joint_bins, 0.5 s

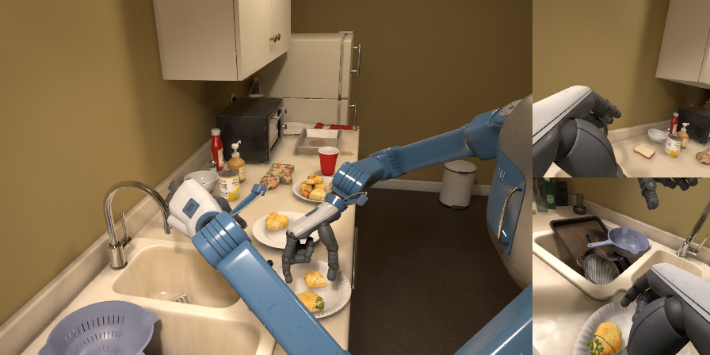R joints 51 38 -65 126 40 -70 68, 603 27 95, -9 36 -93, 96 29 2, 61, tips 21 10 177, 21 123 178, 9 62 106, -14 57 94, -30 55 85. L joints 42 28 -20 96 81 -53 16, 833 78 310, 3 -84 -54, -87 24 -42, 136, tips 21 15 175, 30 -148 177, 6 -149 178, -18 -150 173, -40 -147 146. Torso joints 460. Camera 506 887 759, 21 -89 -40, -97 -22 -3

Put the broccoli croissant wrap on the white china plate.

122 126 125 126 120 132 128 115 128 128 128 128 128 128 128 128 128 128 128 128 128 128 128 128 128 128 128 128 128 128 255 128 128 128 128 128 128 128 128 128 128 128 128 128 128 128 128
